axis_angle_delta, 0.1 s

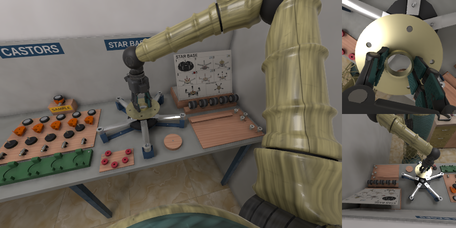R 690 -127 197, -2 0 -100, 24 -97 0, 51. Base. Head -24 42. Camera 127 -35 624, 68 -30 -66, -40 -91 0

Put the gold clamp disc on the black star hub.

position: 4.6 0.0 0.0; rotation: 0.07 -0.16 0.98 4.1; gripper: 3.8
base: 0.0 0.0 0.0
head: 0.1 0.0
